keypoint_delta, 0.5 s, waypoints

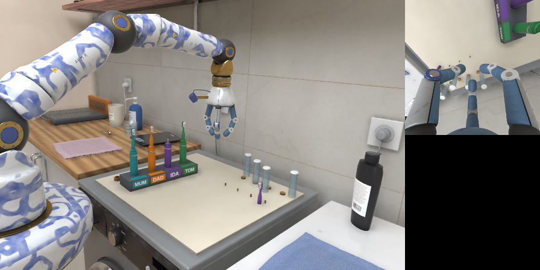R 60 247 949, -1 100 3, 21 -3 98, 31, tips 0 -24 147, 21 12 147, -20 11 147. Base. Camera 441, 1 26 97, 100 -3 0

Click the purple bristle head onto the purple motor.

R581550424479499513523501479t500500499i500500500m499500500 B500500500
